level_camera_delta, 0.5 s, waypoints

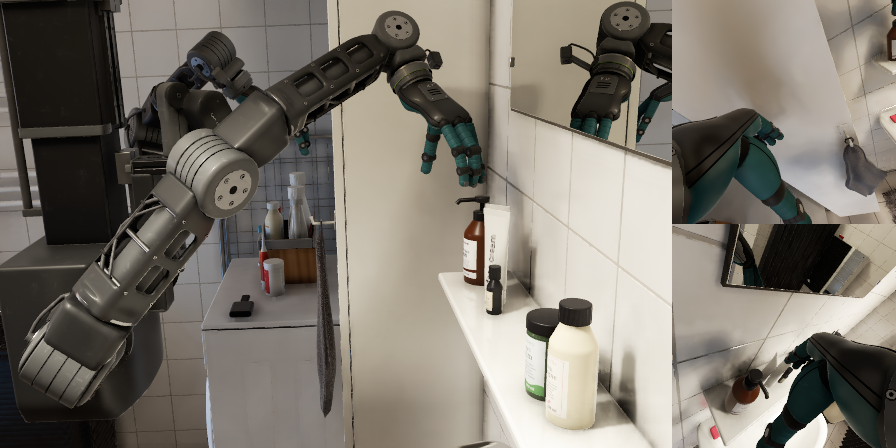R 167 189 1027, 6 100 3, 52 -1 -85, 96, tips 15 -12 123, 21 106 124, 4 106 125, -13 107 122. L -127 199 1364, 4 100 -2, -96 3 -27, 96, tips 15 12 123, 21 -106 124, 4 -106 125, -13 -107 122. Base. Camera 1523, -1 25 97, 100 4 0

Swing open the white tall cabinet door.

R437375440497502479500 L500500500 B500499501
